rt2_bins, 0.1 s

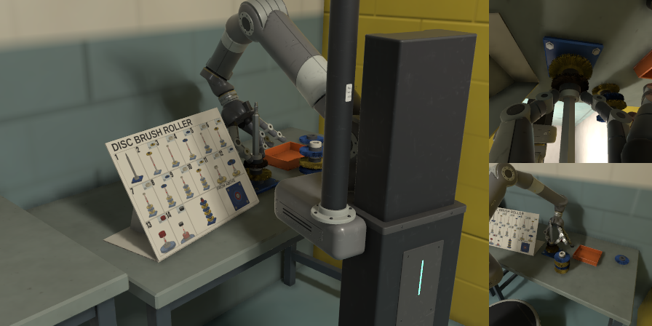R 545 0 104, -51 -21 -83, 38 -92 0, 37, tips 0 -32 176, 30 125 157, 0 29 178, -30 119 162. Base. Camera -873 792 651, 83 -44 -34, -47 -88 0

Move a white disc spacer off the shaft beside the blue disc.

0 128 128 128 128 128 128 222 128 120 128 128 128 128 128 124 128 128 128 128 128 128 128
